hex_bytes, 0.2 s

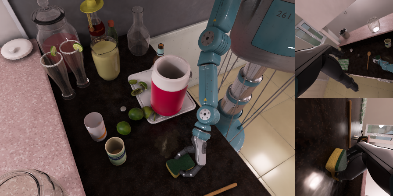R 143 783 244, -69 69 -21, 36 7 -93, 40, tips 14 15 125, 21 71 126, 4 69 126. L 407 104 383, 0 100 0, 40 0 92, 96, tips 15 12 123, 21 -106 124, 4 -106 125. Camera 808, 1 81 58, 100 -2 0

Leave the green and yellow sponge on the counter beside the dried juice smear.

7FE8117F77FC8027EBBDE800800800800800800800800800800800800800800800000800800800800800800800800800
